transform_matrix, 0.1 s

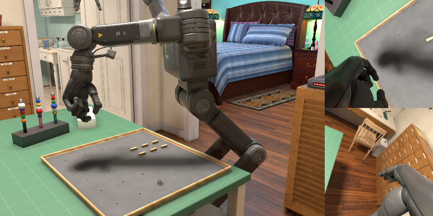R 417 -369 479, 0 0 -100, 100 0 0, 96, tips 15 -12 123, 21 106 124, 4 106 125, -13 107 122, -28 104 102. L 459 509 158, -26 63 -73, -51 56 66, 10, tips 18 -29 106, 17 -65 108, 7 -43 74, -10 -40 66, -21 -39 59. Base. Camera 479 1350 423, -24 -93 -28, -97 26 -1
right matrix: 0.000 1.000 0.002 0.417 1.000 0.000 0.002 -0.369 0.002 0.002 -1.000 0.479; gripper: 0.096; thumb: 0.015 -0.012 0.123; index: 0.021 0.106 0.124; middle: 0.004 0.106 0.125; ring: -0.013 0.107 0.122; little: -0.028 0.104 0.102
left matrix: -0.822 -0.510 -0.255 0.459 -0.541 0.557 0.630 0.509 -0.179 0.656 -0.733 0.158; gripper: 0.010; thumb: 0.018 -0.029 0.106; index: 0.017 -0.065 0.108; middle: 0.007 -0.043 0.074; ring: -0.010 -0.040 0.066; little: -0.021 -0.039 0.059
base: 0.000 0.000 0.000

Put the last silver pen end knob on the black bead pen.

right matrix: 0.000 1.000 0.003 0.417 1.000 0.000 0.001 -0.369 0.001 0.003 -1.000 0.479
left matrix: -0.629 -0.707 -0.324 0.435 -0.735 0.404 0.544 0.540 -0.254 0.580 -0.774 0.140; gripper: 0.011; middle: 0.007 -0.044 0.073
